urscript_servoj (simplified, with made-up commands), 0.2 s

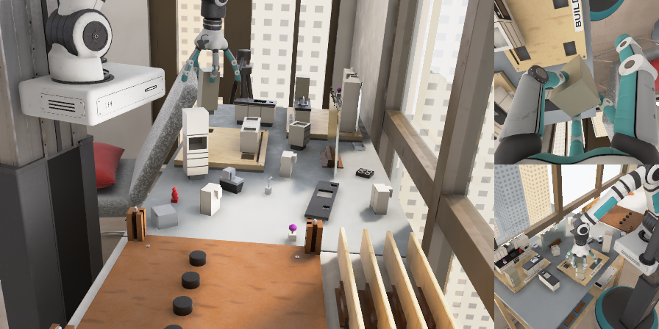R joints -74 19 113 7 47 -64, 174 473 186, -8 4 -100, -67 73 8, 52, tips 0 -34 146, 89 -29 145, 20 27 146, -20 28 146, -89 -28 145. Torso joints 762. Base. Camera 851 -969 518, -32 87 -37, 93 36 4
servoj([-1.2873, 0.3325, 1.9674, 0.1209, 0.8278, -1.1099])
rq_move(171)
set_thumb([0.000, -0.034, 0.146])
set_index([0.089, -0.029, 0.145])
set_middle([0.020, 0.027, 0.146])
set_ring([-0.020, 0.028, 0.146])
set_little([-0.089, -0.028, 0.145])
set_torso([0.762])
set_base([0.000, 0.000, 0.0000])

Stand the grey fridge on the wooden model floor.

servoj([-1.2678, 0.3203, 1.9947, 0.1371, 0.8113, -1.3881])
rq_move(195)
set_thumb([0.000, -0.023, 0.142])
set_middle([0.017, 0.018, 0.143])
set_ring([-0.017, 0.019, 0.143])
set_little([-0.089, -0.029, 0.145])
set_base([0.000, 0.000, 0.0001])
